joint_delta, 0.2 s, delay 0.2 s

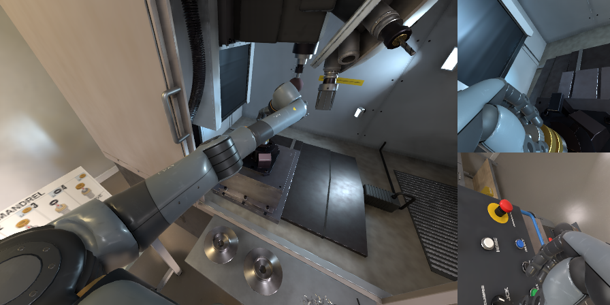R joints -50 40 78 94 88 -65 97, 130 -816 441, 98 -3 -19, -16 -64 -75, 27, tips 16 25 124, 25 68 125, 6 68 125, -14 68 121. L joints 84 4 -40 26 21 -81 68, 790 71 413, -1 0 -100, -82 -57 0, 24, tips 17 -28 123, 25 -62 124, 6 -73 124, -14 -66 121. Torso joints 791. Base. Head 20 40. Camera 130 28 795, 72 26 -64, 34 -94 0

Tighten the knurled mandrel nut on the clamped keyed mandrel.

R500500500500500500499501t500500500i500500500m500500500r500500500 L411564540685498501371481t502472490i499514495m500510497r500504499 B500500500 E499500
